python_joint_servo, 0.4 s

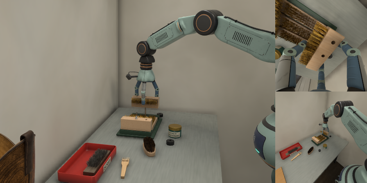R joints 29 59 55 2 62 63, 583 -323 121, 0 0 -100, -4 -100 0, 91, tips 0 -52 152, 46 28 152, -46 28 152. Torso joints 318. Base. Camera 357 1185 529, 17 -96 -24, -98 -18 1
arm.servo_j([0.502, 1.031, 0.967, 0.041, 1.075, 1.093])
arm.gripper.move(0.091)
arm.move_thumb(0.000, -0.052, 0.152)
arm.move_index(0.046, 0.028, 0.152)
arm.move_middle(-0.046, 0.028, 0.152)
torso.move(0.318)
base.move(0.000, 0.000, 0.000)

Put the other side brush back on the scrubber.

arm.servo_j([0.502, 1.035, 0.966, 0.042, 1.071, 1.093])
arm.gripper.move(0.076)
arm.move_thumb(0.000, -0.041, 0.152)
arm.move_index(0.043, 0.021, 0.152)
arm.move_middle(-0.043, 0.021, 0.152)
